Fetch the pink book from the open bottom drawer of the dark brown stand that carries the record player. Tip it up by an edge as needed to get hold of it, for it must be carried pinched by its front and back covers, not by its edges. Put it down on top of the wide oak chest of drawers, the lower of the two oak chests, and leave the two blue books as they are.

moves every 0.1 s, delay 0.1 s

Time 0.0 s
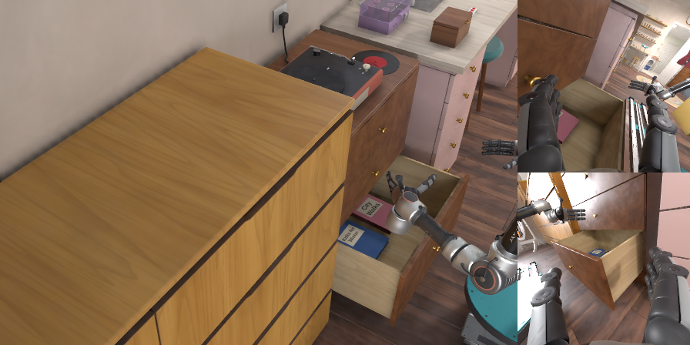C541 R728875715403507476477515596126t500425645i523574647m500574647r477574647e811799693 L630850654534507594589467470126t500576645i523426647m500426647r477426647e661831532

hold
R500495500 L504500497
R500488500 L510500494
R500480500 L518500489
R500472500 L524500484
R500472500 L523500484
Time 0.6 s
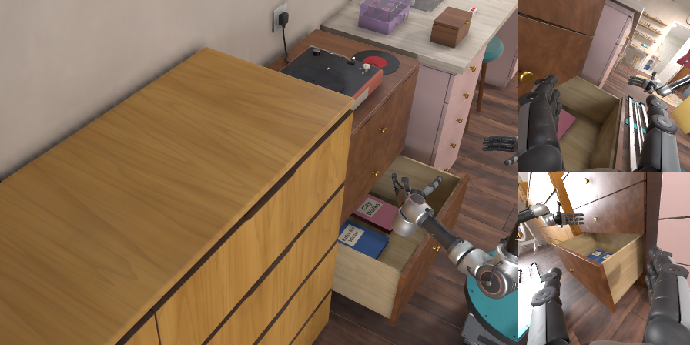C541 R728865715403507476477515596126t500425645i523574647m500574647r477574647e816791695 L638850648534507594589467470126t500576645i523426647m500426647r477426647e667831526

R500478500 L518500488
R500487500 L511500493
R500495500 L505500497
hold
hold
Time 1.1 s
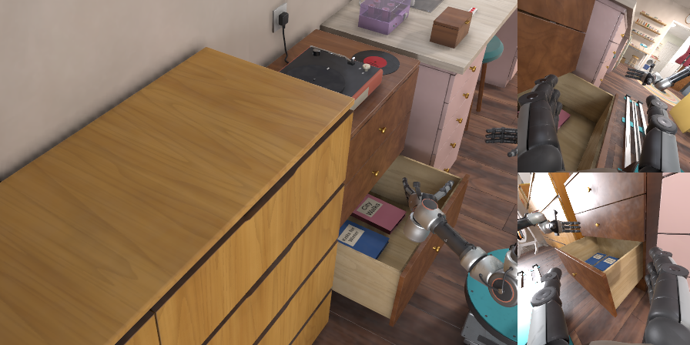C541 R728860715403507476477515596126t500425645i523574647m500574647r477574647e819785697 L642850645534507594589467470126t500576645i523426647m500426647r477426647e671831521

hold
B500503500
B500510500
B500520501
B500531501
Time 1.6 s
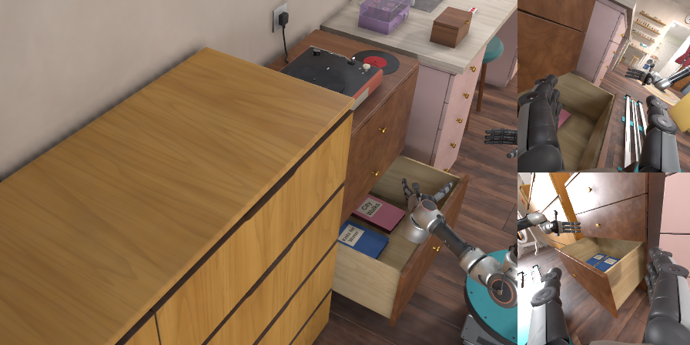C541 R726860712403506476477515596126t500425645i523574647m500574647r477574647e816786693 L640850642534507594589467470126t500576645i523426647m500426647r477426647e669831518

B500540501
B500548501
B500555502
B500560502
B500563502
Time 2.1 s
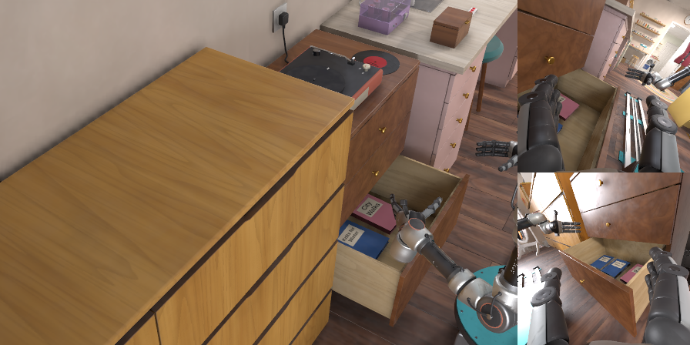C541 R709860689403507475476515596126t500425645i523574647m500574647r477574647e800786671 L624850618534507594590467470126t500576645i523426647m500426647r477426647e654831495

B500565502
B500566502
B501565502
B501562502
B500558501
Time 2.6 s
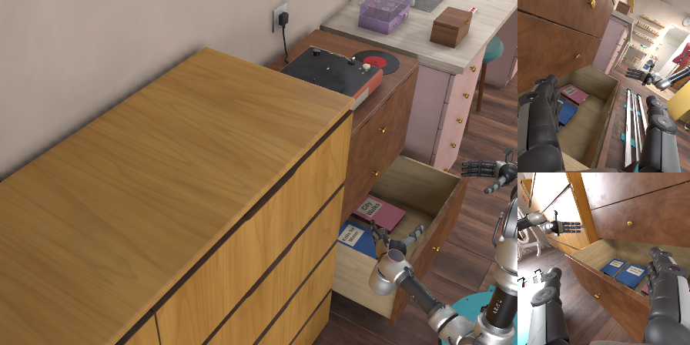C541 R688860659404507475476515596126t500425645i523574647m500574647r477574647e779786642 L603850587533507594590467471126t500576645i523426647m500426647r477426647e634831464

B501553501
B501546501
B500538501
B500529501
B500519501
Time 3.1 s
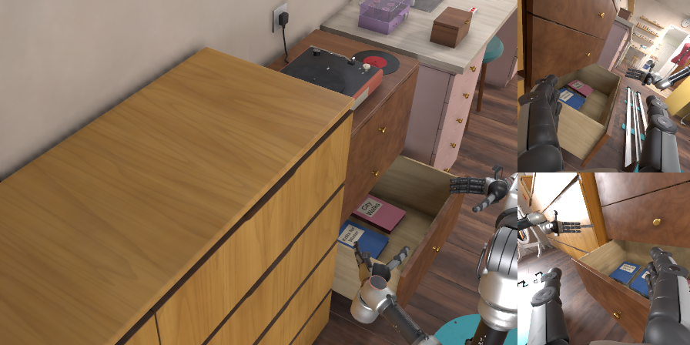C541 R674860639404507474475515596126t500425645i523574647m500574647r477574647e765786622 L589850567533507594590467471126t500576645i523426647m500426647r477426647e621831444

B501509501
hold
hold
hold
R500499500
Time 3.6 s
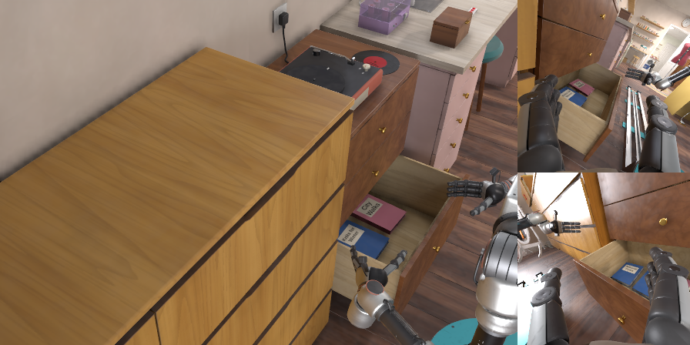C541 R673860638404507474475515596126t500425645i523574647m500574647r477574647e764786621 L588850566532507594590467472126t500576645i523426647m500426647r477426647e620831442

hold
hold
R491504494501501499500t500501500i500499500m500499500r500499500 L499500498
R481509488503502497500t500504502i500498501m500498501r500498501 L497500497
R471514481504503495500t500502500i500498500m500498500r500498500 L496500495
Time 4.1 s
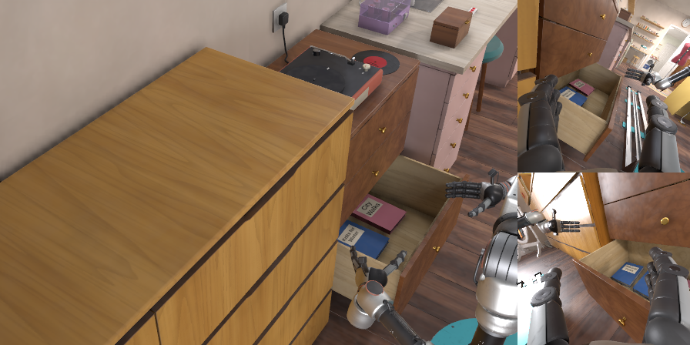C541 R668862635403509476477514596126t500426645i523573647m500573647r477573647e764787619 L587850565532507594590467472126t500576645i523426647m500426647r477426647e619831442

R463517476505504494500t500504502i500498501m500498501r500498501 L495499493
R460516474506503493500t500512504i500494502m500494502r500494502 L495499491
R460514473507502493500t500502499i500497499m500497499r500497499 L494500491
R459512472508500493500 L494501492
R459509472509498492500t500497497i500499498m500499498r500499498 L495500492
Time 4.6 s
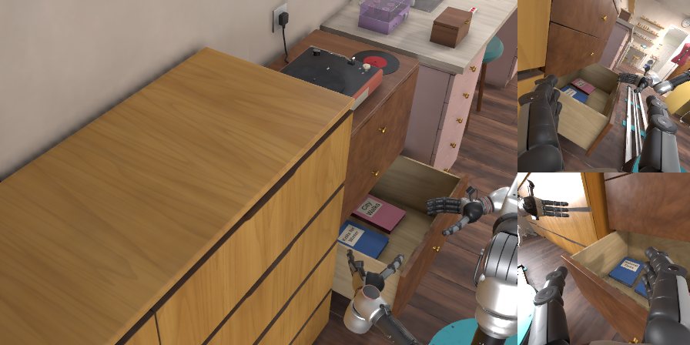C541 R646870621404523481482504598117t500432647i523567647m500567647r477567647e760799611 L584850560532507594590467472126t500576645i523426647m500426647r477426647e618830439

R461506472509496492500t500500498i500497499m500497499r500497499 L495500492
R464502472510495492500t500503499i500495500m500495500r500495500 L495500492
R466500473511492492500t500504499i500496500m500496500r500496500 L495500492
R469498475512490493500t500504500i500496500m500496500r500496500 L495500492
R473496477512489493500t500503500i500497500m500497500r500497500 L494500492
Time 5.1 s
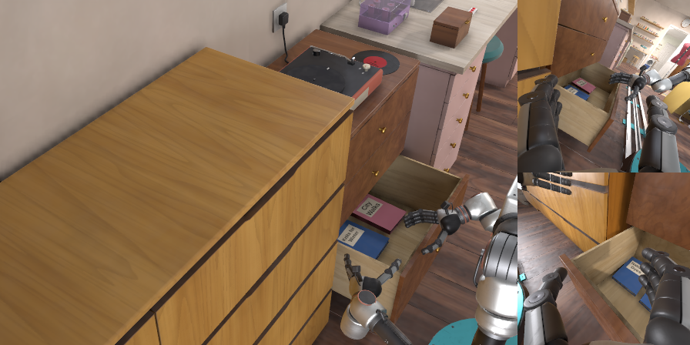C541 R626872605411540477470488595109t500435645i523562647m500562647r477562647e750805614 L582850556532507594590467472126t500576645i523426647m500426647r477426647e617829436

R477494479512488494500t500503500i500496500m500496500r500496500 L495500492
R481493483512487495500t500503500 L496500494
R484494486511487495500t500504500i500497500m500497500r500497500 L497500496
R488494489511487495500t500504500i500498500m500498500r500498500
R491493491512487496500i500497500m500497500r500497500
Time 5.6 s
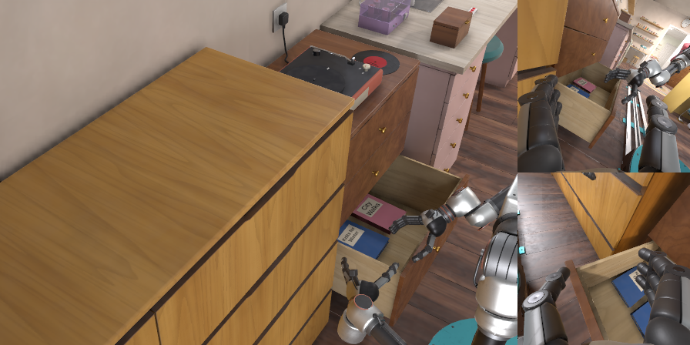C541 R616869596422554468447472580100t500440645i523558646m500558646r477558646e735800632 L580850553532507594590467472126t500576645i523426647m500426647r477426647e616829434

R493493493512487496500t500503500 L500500499
R493494494512487496500t500504501i500497501m500497501r500496501e464475534
R495494496512486496500t500513501i500492501m500492501r500492501e464474531 L500500500
R497494500511486496500t500503500i500497500m500497500r500497500e468473527
R499494503511487497500i500500499m500500499e470473523
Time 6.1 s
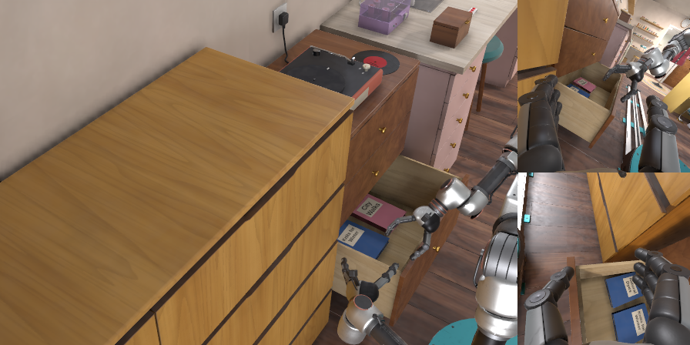C541 R613866593435567464428460556085t500448646i523551647m500551647r477551647e718788648 L580850553532507594590467472126t500576645i523426647m500426647r477426647e616829434

R500494506512487497500t500505500i500497500m500497500r500497500e472472520
R501494506512487496500t500498499i500499500m500499500r500499500
R501495506512487496500t500501500i500498500m500498500r500499500
R501495507512486496500t500508500i500494500m500494500r500495500
R502494508512487496500t500501500i500499500m500499500r500500499
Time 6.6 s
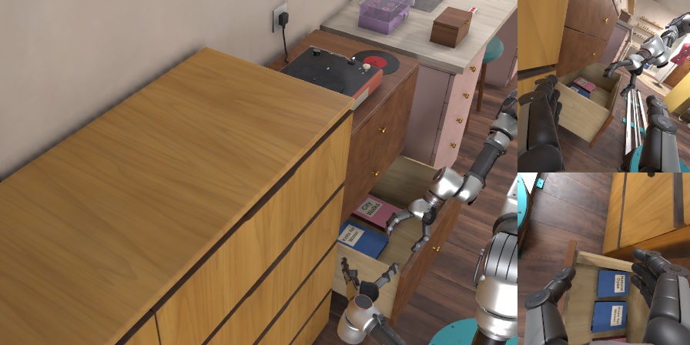C541 R613863596448578467415454526082t500449646i523549647m500549647r477549647e704774657 L580850553532507594590467472126t500576645i523426647m500426647r477426647e616829434

R503493512512487496500t500506500i500497500m500497500r500497500
R505492515512487496500t500499499i500500499m500500499r500499500
R506492519513488495500t500500499i500499500m500499500r500498500e489475507
R506492521513488495500t500505500i500496500m500496500r500495500e493479505
R506492521512488495500t500501500i500499500m500499500r500499500e496481504
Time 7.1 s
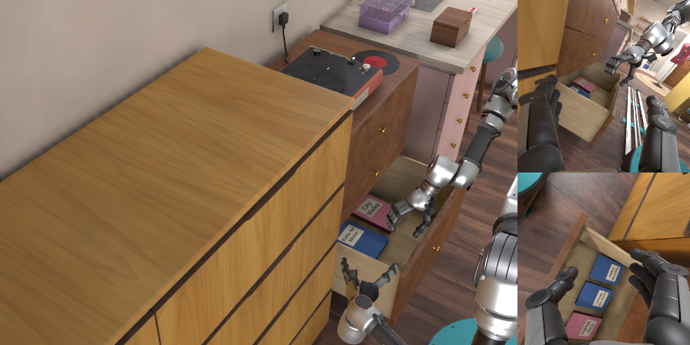C541 R617859606461589476409458494076t500452645i523546646m500546646r477546647e697760662 L580850553532507594590467472126t500576645i523426647m500426647r477426647e616829434

R506491521512488495500t500505500i500496500m500496500r500497500e498484503
R508490522513487495500t500500499i500500501m500500501r500501500e502488502
R509490524513488494500i500499500m500499500r500499500e507491502
R510487527512489493500t500499500e510493501
R511485530512489493500t500502500i500498500m500498500r500498500e514493501
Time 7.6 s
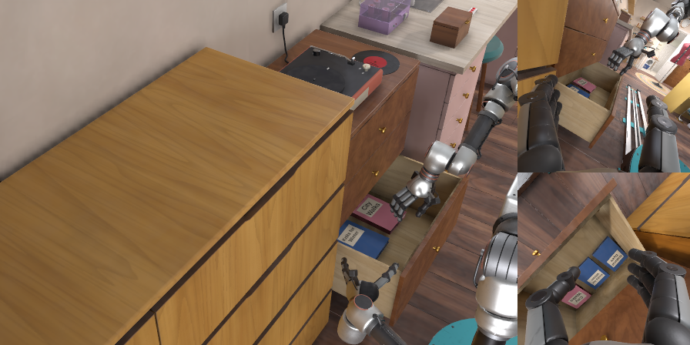C541 R623853621475597492411474462072t500454645i523544647m500544647r477544647e701754663 L580850553532507594590467472126t500576645i523426647m500426647r477426647e616829434

R512483534513489493500t500505500e515495500
R513481536513489492500t500502500i500498500m500498500r500498500e513492500
R515481537512489492500t500504500i500498500m500497500r500497500
R515481537512490492500t500510500i500494500m500494500r500494500e515490500
R516480537512491491500t500501500i500499500m500499500r500499500e514494499
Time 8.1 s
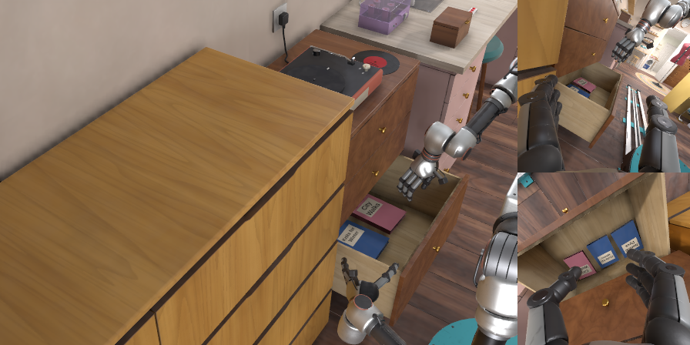C541 R631842642489599511419497441060t500461645i523539647m500539647r477539647e710748663 L580850553532507594590467472126t500576645i523426647m500426647r477426647e616829434

R518478536511491491500t500507500i500496500m500496500r500496500e515490499
R521476536510493491500t500498500i500499500m500499500r500499500
R523474535509494491500t500499500i500498500m500498500r500498500
R525473534508494490500t500499500
R526473534507495490500t500501500i500498500m500498500r500498500
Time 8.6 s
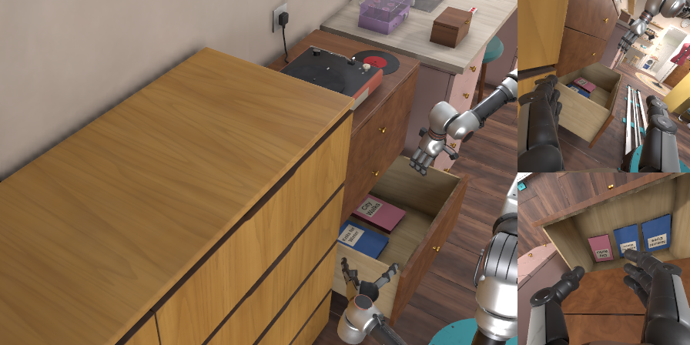C541 R643830659502597525429519432058t500461645i523538647m500537647r477538647e721743661 L580850553532507594590467472126t500576645i523426647m500426647r477426647e616829434

R525473535507495490500t500504500
R524474534508496491500t500502500i500498500m500498500r500498500
R520478528507497492500t500505500i500497500m500497500r500497500
R515484520505497494500t500500501i500499500m500499500r500499500
R507492511t500499500
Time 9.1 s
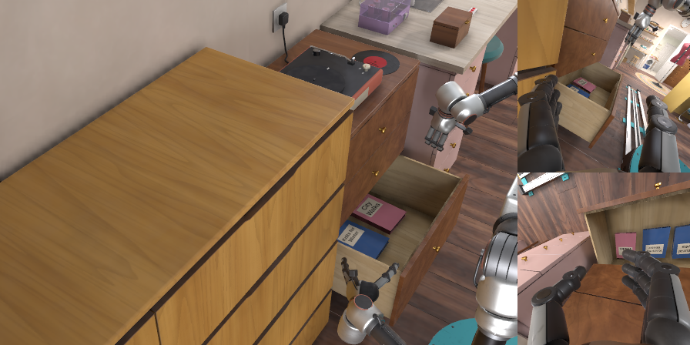C541 R655817675513592536439536429052t500465645i523535647m500535647r477535647e730741659 L580850553532507594590467472126t500576645i523426647m500426647r477426647e616829434

R502498504
hold
R500500500
hold
R500503500 L500503500
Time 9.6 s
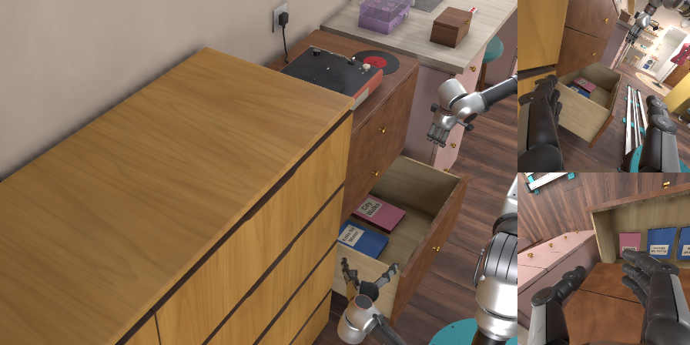C541 R656817676514592537439537430054t500463645i523535647m500535647r477535647e731741658 L580850553532507594590467472126t500576645i523426647m500426647r477426647e616829434

R500508500e498506501 L500508500e501508501
R500514500e499513500 L500514500e501515500
R500518500e499518500 L500518500e500519499
R500522500e499520500 L500522500e500520500
R500525500e498522501 L500525500e500521502
